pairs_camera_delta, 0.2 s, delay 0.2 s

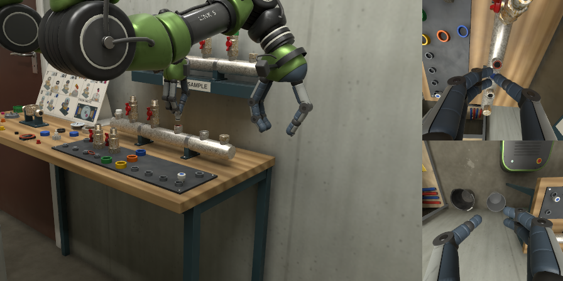R 129 -30 773, -4 96 27, -84 -18 51, 37, tips 0 -28 146, 12 27 147, -12 27 147. L -99 -95 1182, 0 95 32, 54 -27 80, 1, tips 0 10 145, 12 -8 146, -12 -7 146. Base. Camera 375, 3 -96 -28

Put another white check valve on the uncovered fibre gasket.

R: position x=+0 y=+0 z=+0 thumb thumb_x=+0 thumb_y=+0 thumb_z=+0 index index_x=+0 index_y=+0 index_z=+0 middle middle_x=+0 middle_y=+0 middle_z=+0 | L: position x=+0 y=-10 z=+11 rotation rx=+0.3 ry=+0.0 rz=+0.0 grip=-1 thumb thumb_x=+0 thumb_y=-7 thumb_z=-3 index index_x=+0 index_y=+6 index_z=-3 middle middle_x=+0 middle_y=+6 middle_z=-3 | base forward=+0 left=+0 turn_left=+0.0
